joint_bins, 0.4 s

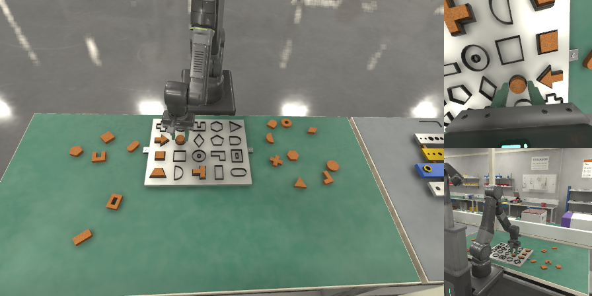R joints 9 26 118 0 36 -2, 361 -116 45, 0 0 -100, -12 -99 0, 41. Torso joints 421. Base. Camera 1004 -47 853, -59 9 -80, 6 100 7

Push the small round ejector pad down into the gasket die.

128 123 127 128 134 128 95 128 128 128 128
